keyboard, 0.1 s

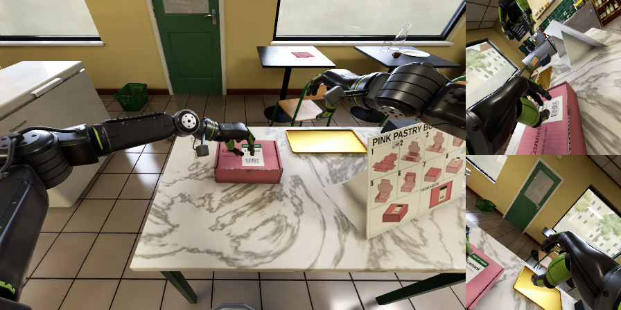R 225 247 460, -9 87 49, -14 -49 86, 60, tips 15 9 124, 24 84 126, 6 84 125, -10 40 66, -21 39 60. L 42 416 451, 38 92 13, -88 40 -26, 15, tips 12 -32 123, 29 -62 127, 2 -62 129, -10 -40 63, -21 -39 56. Base. Camera 548, 0 69 72, 100 0 0

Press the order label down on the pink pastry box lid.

L> a21 r4 s4 i1 q1 j2 z36 thumb 0 3 1 middle 1 -1 -1
